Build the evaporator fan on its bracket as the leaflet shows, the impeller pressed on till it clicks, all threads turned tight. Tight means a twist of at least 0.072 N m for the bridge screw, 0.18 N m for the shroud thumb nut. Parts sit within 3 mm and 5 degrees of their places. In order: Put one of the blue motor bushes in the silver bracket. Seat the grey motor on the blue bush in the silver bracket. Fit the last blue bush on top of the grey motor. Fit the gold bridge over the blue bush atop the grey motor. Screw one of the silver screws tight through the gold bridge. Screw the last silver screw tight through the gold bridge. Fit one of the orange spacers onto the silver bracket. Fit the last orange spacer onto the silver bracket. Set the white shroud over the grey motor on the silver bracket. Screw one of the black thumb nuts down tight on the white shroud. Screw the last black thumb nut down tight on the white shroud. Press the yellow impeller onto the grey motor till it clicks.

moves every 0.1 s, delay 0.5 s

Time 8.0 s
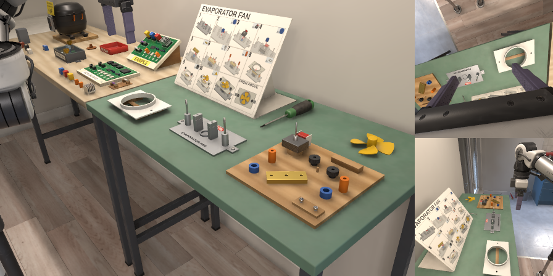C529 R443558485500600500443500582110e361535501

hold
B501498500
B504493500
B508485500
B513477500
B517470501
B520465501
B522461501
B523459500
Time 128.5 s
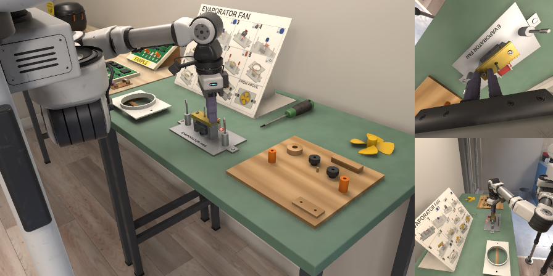C529 R498610468500600500485500599015e410566488

R500500500500440500500
R500499500500440500500
R500500500499441500500
R500500500499441500500e498480495
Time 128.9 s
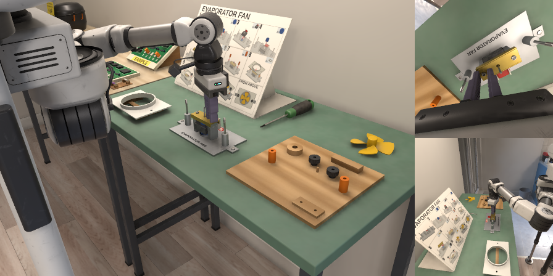C529 R498610468500600500447500585015e410562488

R500500500500441500500
R500499500500441500500
R500500500500441500500
R500500500500441500500
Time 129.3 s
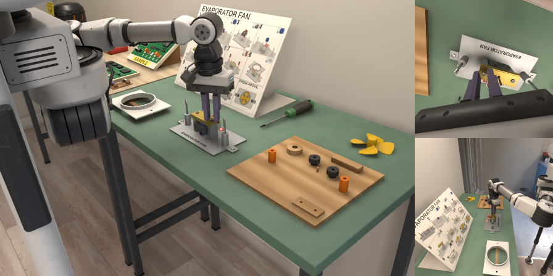C529 R498609467500600500402500517015e409556487

R500500500500441500500
R500500500500441500500e500484495
R500500500500441500500e500498500
R500500500500441500500
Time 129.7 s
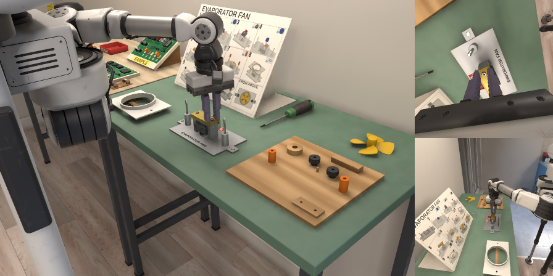C529 R498610468500600500421500439015e409548484

R500500500500441500500e499501500
R500500500500441500500e499501500
R500500500500441500500e500501500
R500500500500441500500e500503501
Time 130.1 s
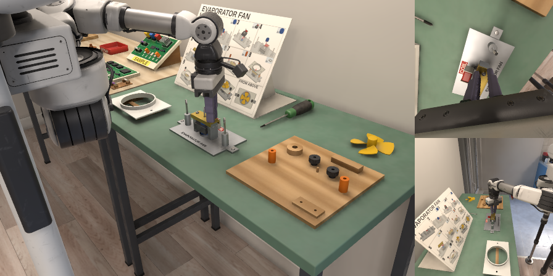C529 R498610468500600500492500400015e409542483

R500500500500440500500
R500500500500441500485e500495498
R500500500500441500500e500501500
R500500500500445500500e500507502
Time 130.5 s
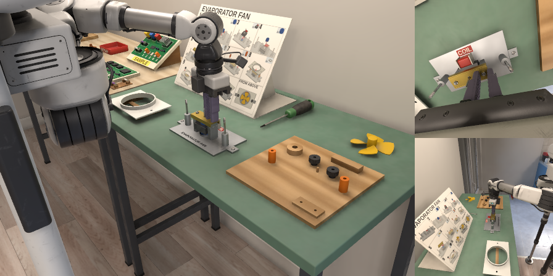C529 R498610467500600499568500427015e409542483

R500500500500464500500
R500500500500485500500
hold
hold
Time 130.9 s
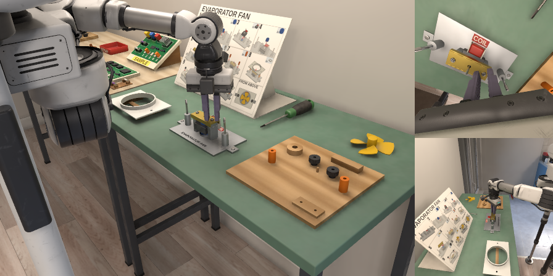C529 R498610467500600499600500501013e409542483

hold
hold
R500500500500523500500e501511504
R500500500500546500500
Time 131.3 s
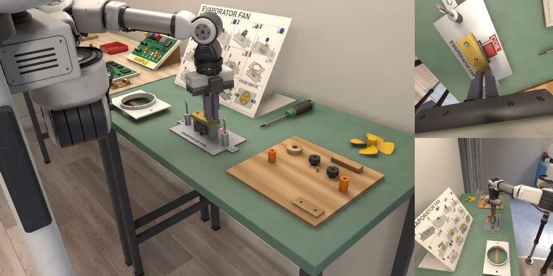C529 R498610467500600499591500542007e409542483

R500500500500558500500
R500500500500559500500
R500500500500559500500
R500500500500559500500e501520505
R500500500500559500500
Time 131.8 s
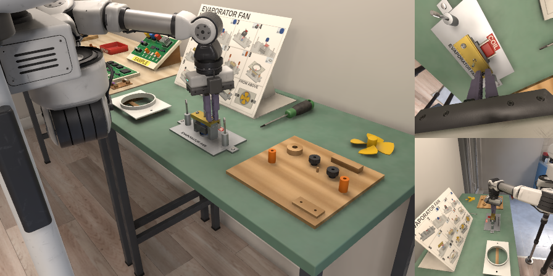C529 R498610467500600499599500513007e409546484

R500500500500559499500
R500500500500559499500
R501500500500559500500
R501500500500559500500
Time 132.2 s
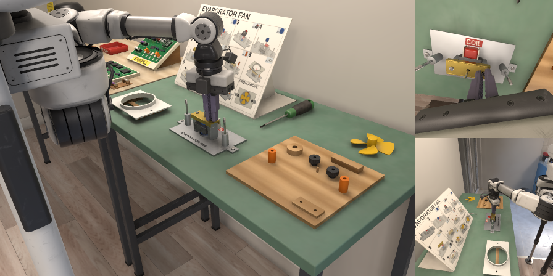C529 R498610467499600499577500436007e409553486

R501500500500559500500e503516503
R500500500500559499500
R500500500500560500500e499500500
R500500500500560500500e500494499
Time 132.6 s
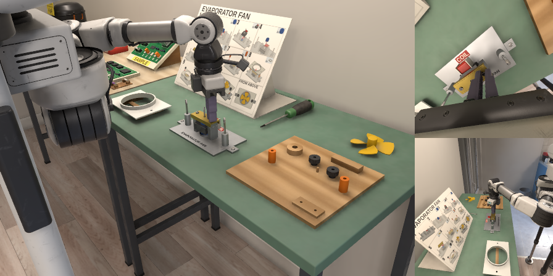C529 R498610468500600500504500400007e410560487

R500500500500559500500
R500500500500559500500
R500500500500559500500e499498500
R500500499500559500500e501493499
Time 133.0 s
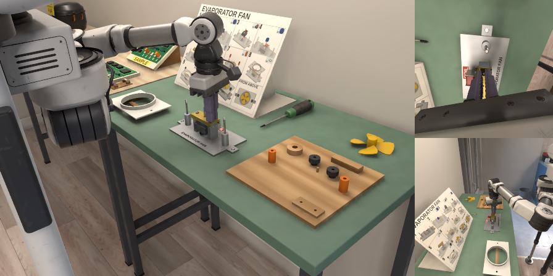C529 R498610468500600500429500430007e410564488

R500500499500559500500
R500500500500559500500e502505500
R500500500500559501510e500495500
R500500500500559500508
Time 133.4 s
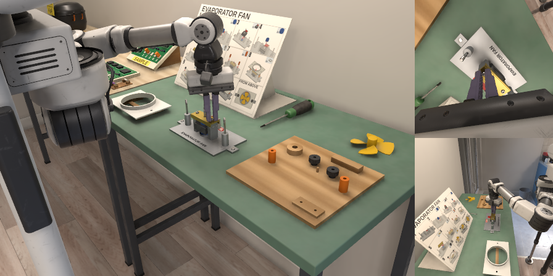C529 R498610468500600500400500505007e410564488

R500500500500556500500
R500500500500537500500
hold
hold
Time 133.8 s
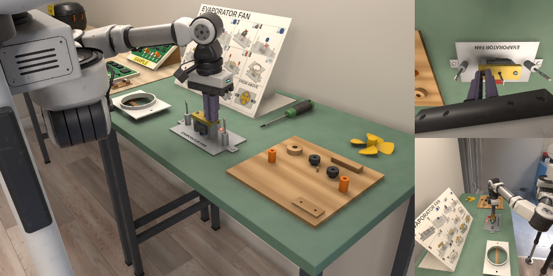C529 R498610468500600500436500577007e410564488

R500500500500496500500
R500500500500477500500
R500500500500456500500
R500500500500443500500e497482497
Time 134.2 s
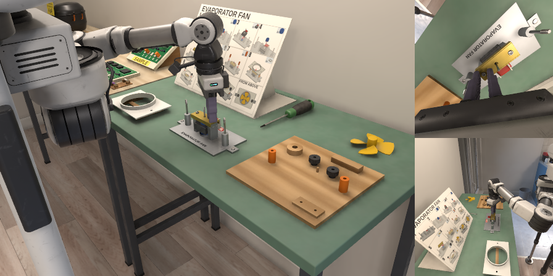C529 R498610468500600500485500599015e411566488

R500500500500441500500
R500500500500441500500
R500500500500441500500
R499500500500441500500
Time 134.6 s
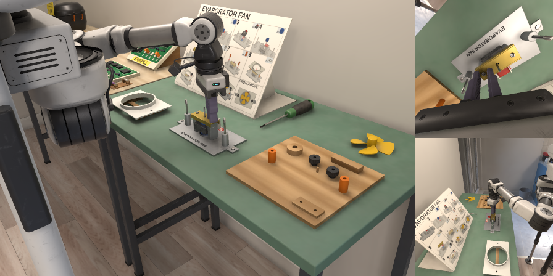C529 R498610468500600500456500590015e410564488

R500500500500441500500
R500500500500441500500
R500500500500441499500
R500500500500441499500
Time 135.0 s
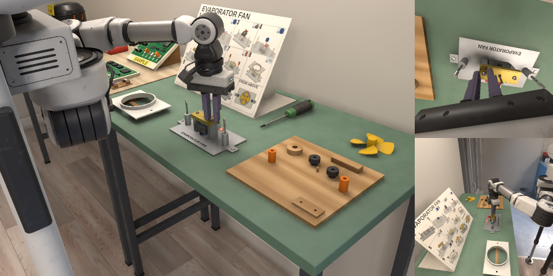C529 R498610468500600500404500528015e410556487

R500499500500441500500
R500499500499440500500
R500500500500440500500
R500500500500441500500e499496499
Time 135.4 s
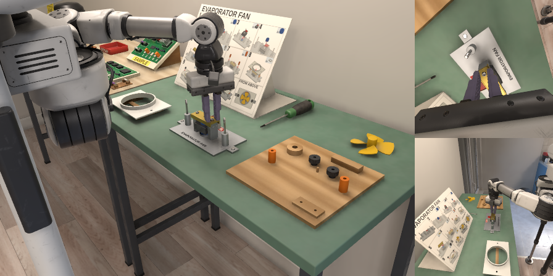C529 R498610468500600500415500448015e409549485

R500500500500441500500
R500500500500441499500e499507502
R500500500500441500500e499502501
R500500500500441500500e500499500
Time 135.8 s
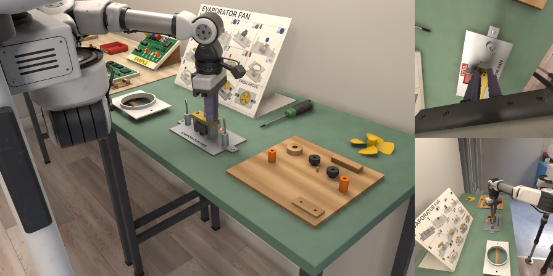C529 R498610468500600500482499402015e409542483

R500500500500441500500e501500500
R500500500500441500500
R500500500500441500485e500504501
R500500500500441500500e500501500
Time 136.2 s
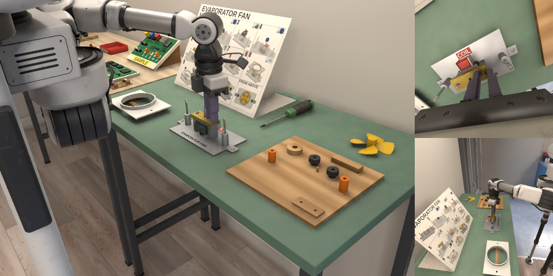C529 R498610467500600500560500420015e409543483

R500500500500444500500e500503501
R500500500500463500500
R500500500
hold
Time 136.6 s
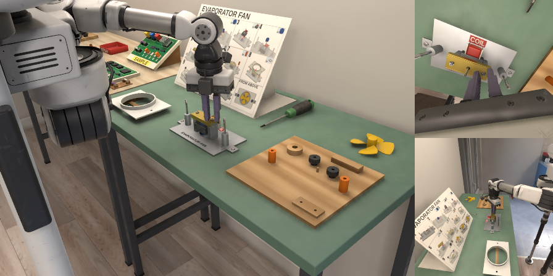C529 R498610468500600500600500491015e409542483

hold
hold
hold
R500500500500523500500
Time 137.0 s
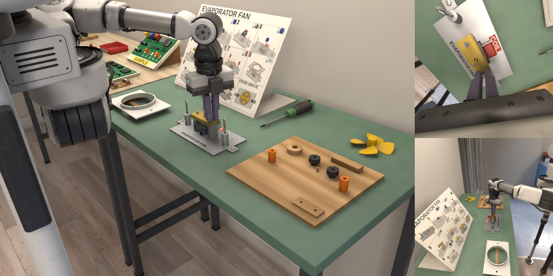C529 R498610468500600500591500542007e409542483

R500500500500546500500
R500500500500558500500e500523507
R500500500500559500500
R500500500500559500500
R500500500500559500500
R500500500500559500500
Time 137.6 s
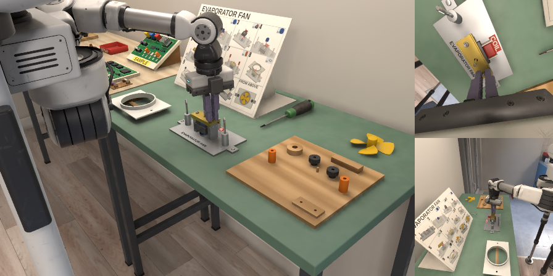C529 R498610468500600500597500523007e409545484

R500500500500559500500
R500500500500559500500e502519504
R500501500500559500500
R500501500500559500500
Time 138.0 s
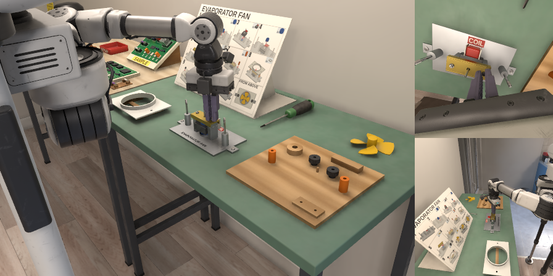C529 R498610468500600500583500444007e409553486

R500501500500559500500
R500501500500559500500
R500501500500559500500e500505501
R500501500500559500500e500495499
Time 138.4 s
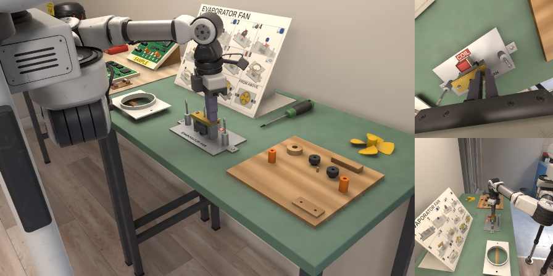C529 R498610468500600500515500401007e410560487

R500501500500560500500
R500501500500560500500
R500501500500559500500e501501500
R500501500500559500500e500493499
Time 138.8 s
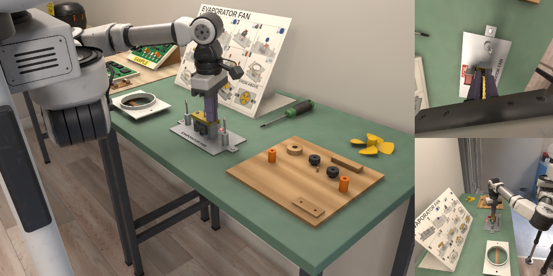C529 R498610468500600500437500422007e410564488

R500501500500559500500
R500501500500559500500
R500501500500559500510e502505501
R500501500500559500508
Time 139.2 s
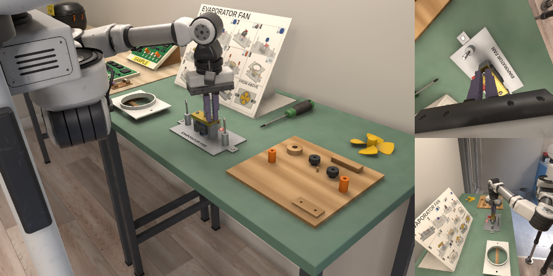C529 R498610468500600500400500495007e410564488

R500501500500556500500
R500501500500537500500
hold
hold
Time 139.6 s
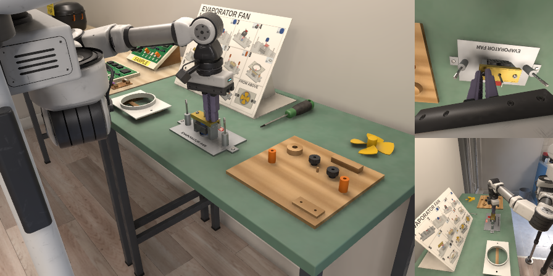C529 R498610468500600499429500570007e411565488

R500499500500496500500
R500499500500477500500
R500500500500456500500
R500500500500443500500
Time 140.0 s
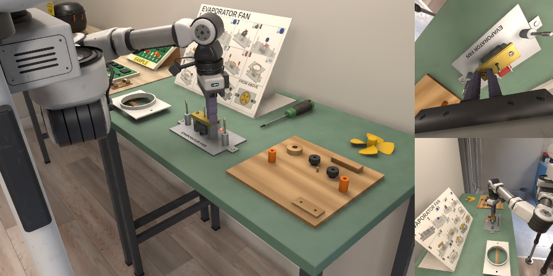C529 R498610468500600499484501599015e411567488

R500500500500441500500
R500500500500441500500
R500500500500441500500
R500500500500441500500
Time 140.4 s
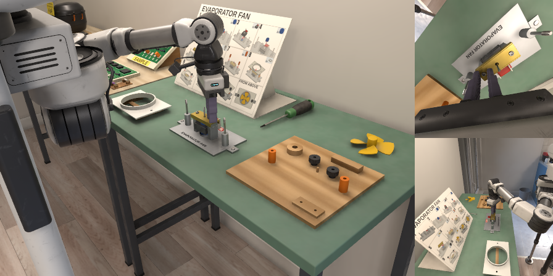C529 R498610468500600499465500594015e411565488

R500500500500441500500
R500500500500441500500
R500500500500440500500
R500500500500440500500
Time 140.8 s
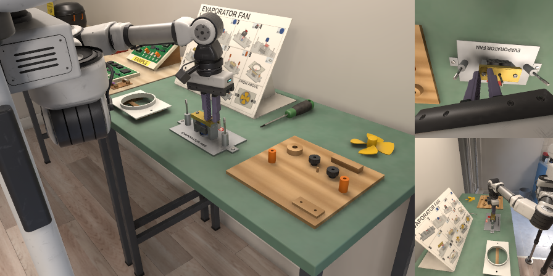C529 R498610468500600500407500538015e410560487

R500500500500441500500e499478494
R500499500500441500500
R500499500500441500500
R500500500500441500500
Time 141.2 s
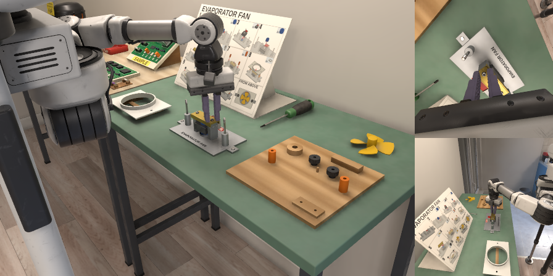C529 R498610468500600500410500457015e409553486

R500500500500441500500e499491497
R500500500500441499500e499500499
R500500500500441500500e499500500
R500500500500441500500e500503501
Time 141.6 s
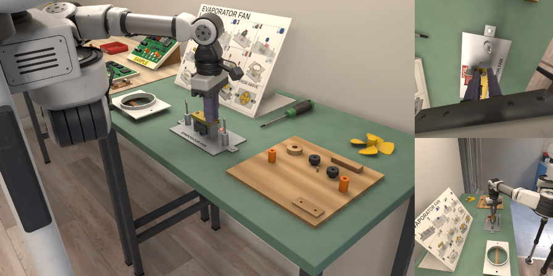C529 R498610467499600500472500404015e409544484

R500500500500441500500e500498499
R500500500500441500500e500504501
R500500500500441500485e500500500
R500500500500441500500e501497499
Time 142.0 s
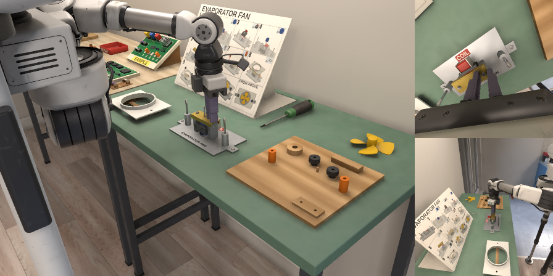C529 R498610468500600499552500414015e409542483

R500500500500444500500e500500500
R500500500500464500500e500506502
R500500500500485500500
hold
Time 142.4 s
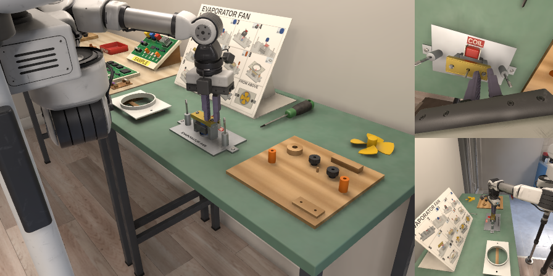C529 R498610467500600499598500480015e409543483

hold
hold
hold
R500500500500523500500
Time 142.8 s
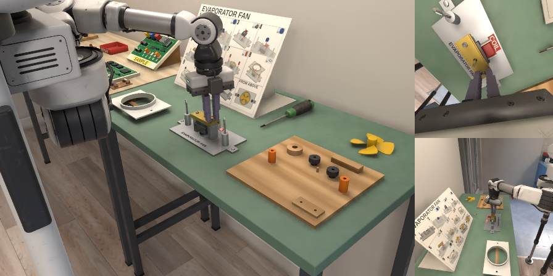C529 R498610467500600500591500542007e409543483

R500500500500546500500
R500500500500559500500
R500500500500559500500e501521506
R500500500500559500500
R500500500500559500500
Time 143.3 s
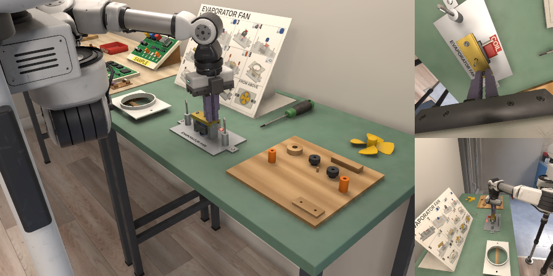C529 R498610467500600500594500533007e409544483

R500500500500559500500
R500500500500559500500
R501500500500559500500e502518504
R501500500500559500500
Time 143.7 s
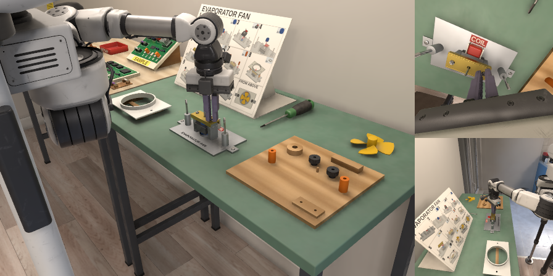C529 R498610467500600500588500453007e409552486

R501500500500559500500
R500500500500559499500
R500500500499560499500
R501500500500560500500e501499500
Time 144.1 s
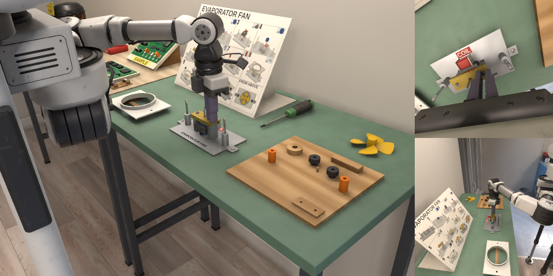C529 R498610468499600500525500403007e410558487

R501500500500559500500
R500500500500559500500
R500500500500559500500
R500500500500557500500e499492499
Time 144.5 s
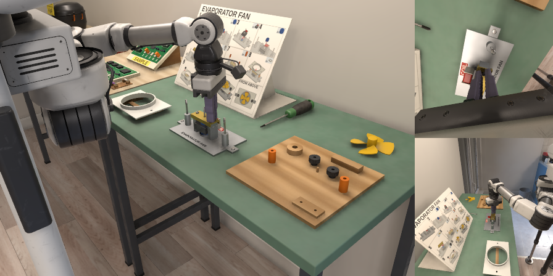C529 R498610468500600500445500417007e410564488

R500500500500488500500e500499500
hold
hold
hold
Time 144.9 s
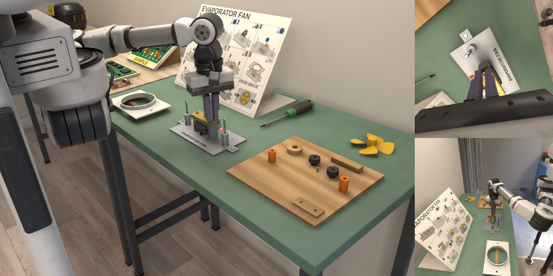C529 R498610468500600500401500484007e411566488

hold
R500500500500523500500e497493499
R500500500500547500500e498488498
R500500500500559500500
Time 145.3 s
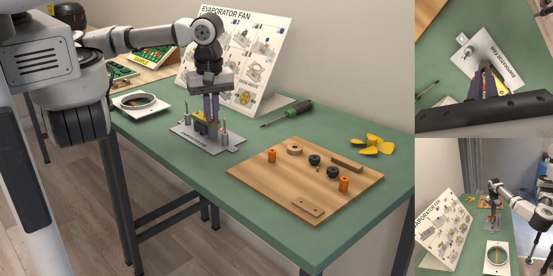C529 R498610468500600500403500474007e411566488

R500500500500559500500
R500500500500560500500e500499500
R500500500500556500500e499492499
R499500500501537500500
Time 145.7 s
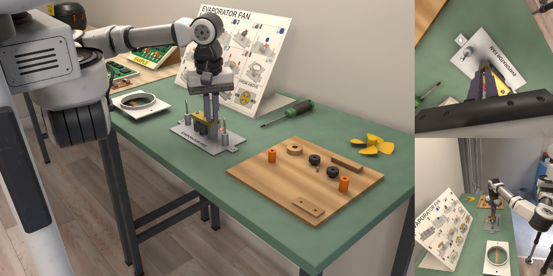C529 R498610468500600500400500504007e410563488

hold
R500500500500503500500
R500500500
R500500500500500500511
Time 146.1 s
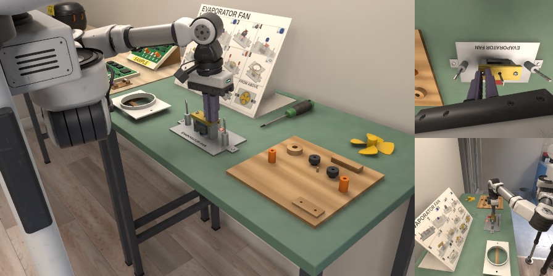C529 R498610468500600499434501575007e410563488

hold
hold
hold
hold
hold
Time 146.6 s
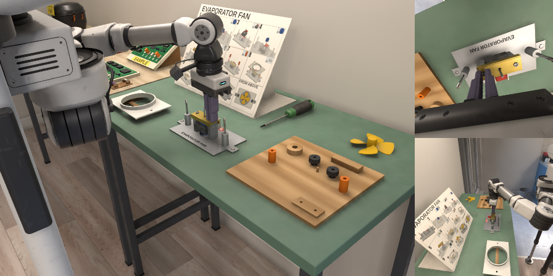C529 R498610468500600500445500583007e410563488

R500499500
R500496500
R499490501500499500500
R498478503500493500500
R495469505500486500500
R492473509500476500500
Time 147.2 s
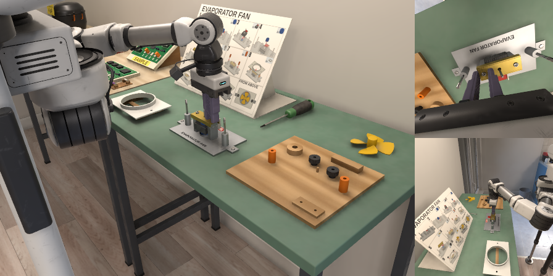C529 R498610468500600500445500583018e410563488

R490482512499467500500
R489491513499463500500
R488497513500463500500
R488503513500463500500
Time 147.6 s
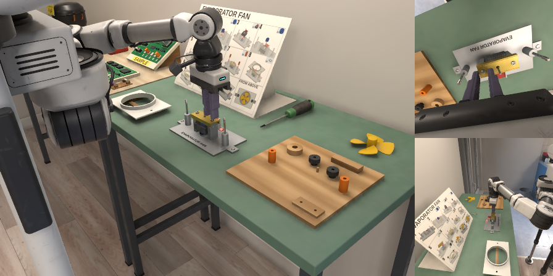C529 R497604468500600500440500580018e409558487

R488507513500463500500
R489514513500463500500
R490522511500466500500
R493527507500478500500
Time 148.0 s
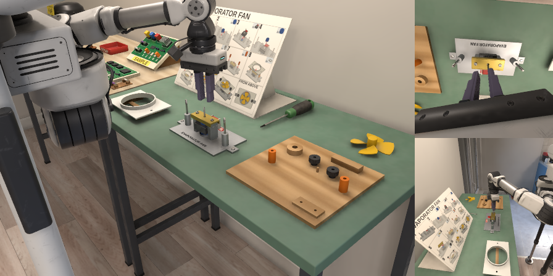C529 R493597473500600500411500545018e404553484

R497526503500490500500
R500517501
R500508500500500500482
hold
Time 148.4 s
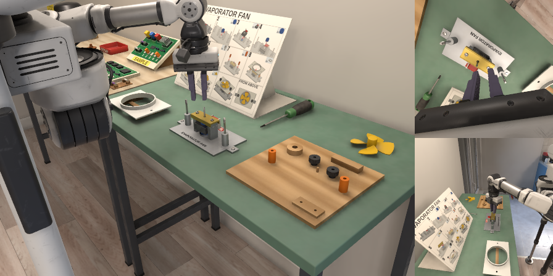C529 R489601479500600500400500495018e398552481

R500500500
hold
hold
hold
